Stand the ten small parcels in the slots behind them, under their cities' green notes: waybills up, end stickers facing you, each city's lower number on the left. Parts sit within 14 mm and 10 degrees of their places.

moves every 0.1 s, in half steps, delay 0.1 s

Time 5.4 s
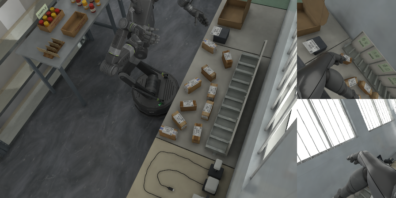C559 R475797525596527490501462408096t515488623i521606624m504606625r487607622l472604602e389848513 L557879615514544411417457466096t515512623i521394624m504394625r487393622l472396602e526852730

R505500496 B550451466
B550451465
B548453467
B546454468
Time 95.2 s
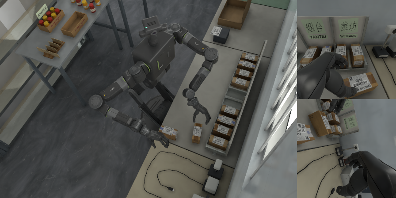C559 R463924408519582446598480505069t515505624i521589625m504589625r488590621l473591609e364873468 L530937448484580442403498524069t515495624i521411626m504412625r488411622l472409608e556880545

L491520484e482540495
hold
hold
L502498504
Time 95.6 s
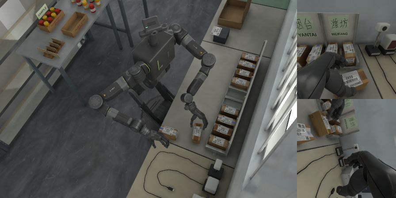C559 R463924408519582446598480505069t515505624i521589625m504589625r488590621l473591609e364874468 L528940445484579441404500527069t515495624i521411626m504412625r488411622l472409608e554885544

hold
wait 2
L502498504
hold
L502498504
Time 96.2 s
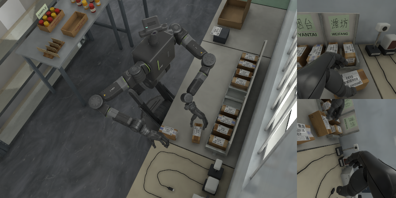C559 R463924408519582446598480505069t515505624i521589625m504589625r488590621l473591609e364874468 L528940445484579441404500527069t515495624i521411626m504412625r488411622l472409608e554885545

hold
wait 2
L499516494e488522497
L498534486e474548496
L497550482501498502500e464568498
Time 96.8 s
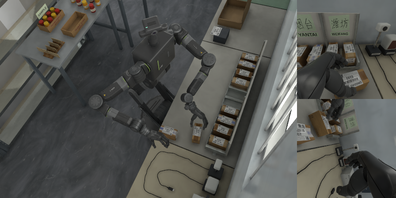C559 R463924408519582446598480505069t515505624i521589625m504589625r488590621l473591609e364873468 L528942444484579441404500527069t515495624i521411626m504412625r488411622l472409608e552889544

L498554486t500497500i500502500m500503500r500502500l500502501e464560498
L499552492t500495500i500504500m500505500r500505500l500505501
L501538497m500505500
L501522502t500496500i500504500m500505500r500505500l500502500
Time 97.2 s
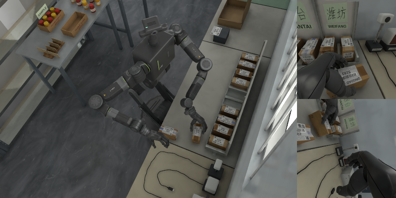C559 R463924408519582446598480505069t515505624i521589625m504589625r488590621l473591609e364873468 L527953441484579441403500526062t515492624i521414626m504415625r488414622l473412609e547898544

L499508503t500496500i500504500m500505500r500505500l500497500
Lt500496500i500504500m500505500r500505500
Lt500501500i500505500m500505500r500505500
Li500505500m500501500r500505500
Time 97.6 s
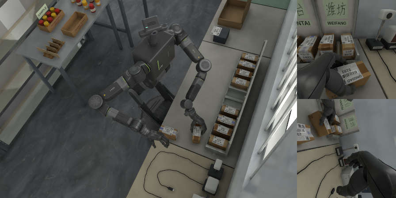C559 R463924408519582446598480505069t515505624i521589625m504589625r488590621l473591609e364873468 L527955442484579441403500526055t515490624i521419626m504421626r488420622l472410609e546899544

Li500505500r500505500
L501498502t500498500i500501500m500501500r500505500
Lt500492500i500502500m500503500r500501500l500501500
Lt500486499i500504499m500504499r500501500
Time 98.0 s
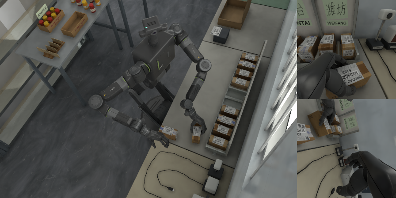C559 R463924408519582446598480505069t515505624i521589625m504589625r488590621l473591609e364873468 L527955441484579441403500526055t515492624i521422626m504422626r488424622l473410609e546899544

L503494501t500484499i500505499r500502499
L503472501t500486499i500506499l500501500
L503444503t500486499i500507499m500505499
L508416509500496500500r500502500l500502500
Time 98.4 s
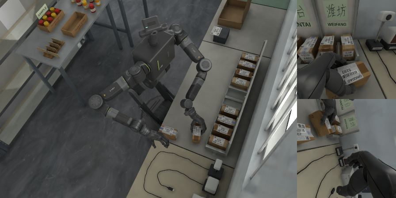C559 R463924408519582446598480505069t515505624i521589625m504589625r488590621l473591609e364873468 L527950441484579441403500526052t515489624i521422625m504422625r487424622l473412609e548896544

L516400517500490500500
L531398530500480500500
L543408545500472500500
L557430556500466500500l500501500
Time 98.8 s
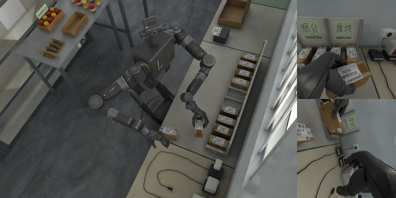C559 R463924408519582446598480505069t515505624i521589625m504589625r488590621l473591609e364873468 L533931447492579439401500514052t515489625i521422625m503423625r487423622l473414609e554887546

L563452560500462500500e528472519
L564472562500460500500e524454511
L564486562500460500500e526434510
L566494563500460500500e523446512
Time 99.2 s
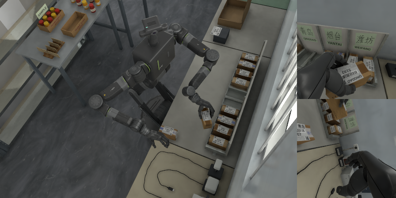C559 R463924408519582446598480505069t515505624i521589625m504589625r488590621l473591609e364873468 L546924459508579439401500487052t515489625i521422625m503423625r487423622l473415609e561878549

L566498563500460500500m501505499l500501500e520458515
L567498565500458500500e514472513
L566496563500458500500e515468515
L566498563502460499500e512472512
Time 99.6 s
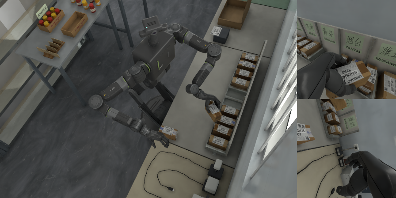C559 R463924408519582446598480505069t515505624i521589625m504589625r488590621l473591609e364874468 L560924472525579444409499458052t515489625i521422625m504423625r487423622l473416609e565871553

L563496560502460499500e514482518
L563496560500460500500e511484515
L564500562501460502500e511482515
L565498559500460500500
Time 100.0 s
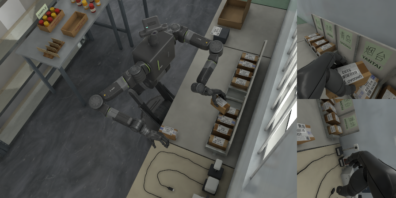C559 R463924408519582446598480505069t515505624i521589625m504589625r488590621l473591609e364873468 L574923485540579453424500435052t515489625i521422625m504423625r487423622l473416609e568866557

L565504559500462500500
L566510557500462500500
L569520553500462500500e507498512
L567538543500466500500e502504506
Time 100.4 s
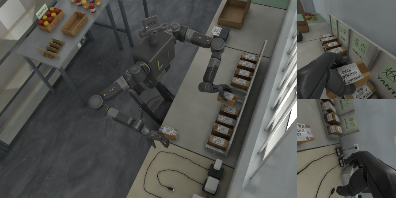C559 R463924408519582446598480505069t515505624i521589625m504589625r488590621l473591609e364873468 L588926496551579466445500416052t515489625i521422625m504423625r487423622l473416609e571867562

L562554532500474500500
L542560517500484500500
L524552505500494500500
L510528498
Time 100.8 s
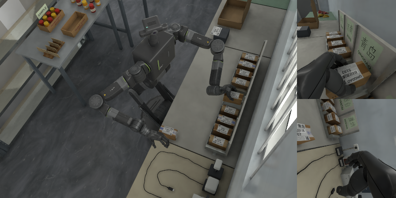C559 R463924408519582446598481505069t515505624i521589625m504589625r488590621l473591609e364873468 L598937500555579473457500410052t515489625i521422625m504423625r487423622l473416609e570873561

hold
L499498503
hold
hold
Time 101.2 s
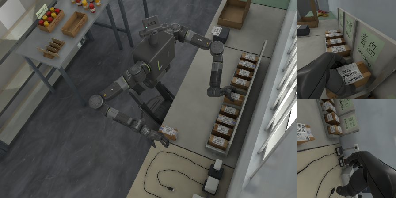C559 R463924408519582446598481505069t515505624i521589625m504589625r488590621l473591609e364873468 L598939500555579473456500410052t515489625i521422625m504423625r487423622l473416609e569873561

hold
L507516501500506500500
L513536501503510501500
L512550502503508501500
L504550500500504500500t501489499i499505499m500503499l500501500
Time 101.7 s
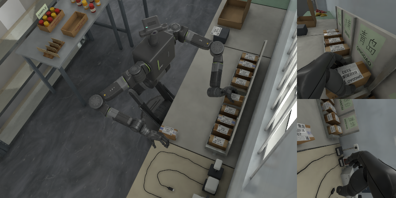C559 R463924408519582446598480505069t515505624i521589625m504589625r488590621l473591609e364873468 L600944500554579472453501412052t515489625i521422625m504423625r487423622l473416609e569877561

L501544502t500496500i500502500m500501500r500501500
L499532503t500501500i500499500m500499500r500499500l500499500
L499516503t500501500i500499500m500499500r500498500l500497500
Lt500502500i500498500m500498500r500498500l500497500
